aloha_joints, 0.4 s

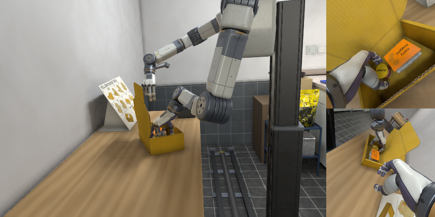R joints 70 51 -95 79 -58 60 92, 517 -245 976, 0 0 -100, -17 99 0, 34, tips 15 23 124, 24 72 125, 6 71 125, -10 40 66, -21 39 59. L joints 14 14 -64 97 -18 -86 84, 410 25 842, 0 -1 -100, -94 -34 0, 66, tips 15 -6 124, 24 -87 125, 6 -87 125, -10 -40 65, -22 -40 58. Torso joints 875. Base. Camera 109 1154 1275, 24 -94 -24, -97 -23 -7
[0.239, 0.239, -1.113, 1.690, -0.318, -1.505, 1.472, 0.69, 0.015, -0.006, 0.124, 0.024, -0.087, 0.125, 0.006, -0.087, 0.125, -0.010, -0.040, 0.065, -0.022, -0.040, 0.058, 1.221, 0.890, -1.657, 1.378, -1.021, 1.048, 1.610, 0.35, 0.015, 0.023, 0.124, 0.024, 0.072, 0.125, 0.006, 0.071, 0.125, -0.010, 0.040, 0.066, -0.021, 0.039, 0.059, 0.875, 0.000, 0.000, 0.000]

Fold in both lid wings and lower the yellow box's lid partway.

[0.239, 0.240, -1.116, 1.684, -0.318, -1.500, 1.477, 0.69, 0.015, -0.006, 0.124, 0.024, -0.087, 0.125, 0.006, -0.087, 0.125, -0.010, -0.041, 0.066, -0.021, -0.039, 0.060, 1.218, 0.889, -1.659, 1.376, -1.021, 1.045, 1.607, 0.36, 0.015, 0.023, 0.124, 0.024, 0.071, 0.125, 0.006, 0.071, 0.125, -0.010, 0.040, 0.066, -0.021, 0.039, 0.059, 0.887, 0.000, 0.000, 0.000]
